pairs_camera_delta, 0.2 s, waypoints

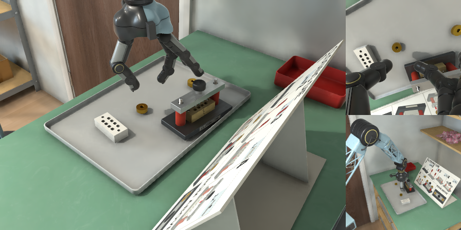R -56 -84 795, 5 79 61, 92 -27 28, 42, tips 0 -34 176, 30 108 169, 0 32 178, -30 111 168. Camera 538, 0 -78 -63

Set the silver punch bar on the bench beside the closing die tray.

position x=+20 y=-10 z=-12 rotation rx=+0.5 ry=+20.0 rz=+11.0 grip=+5 thumb thumb_x=+0 thumb_y=-2 thumb_z=+0 index index_x=+0 index_y=+14 index_z=-10 middle middle_x=+0 middle_y=+2 middle_z=+0 ring ring_x=+0 ring_y=+11 ring_z=-8
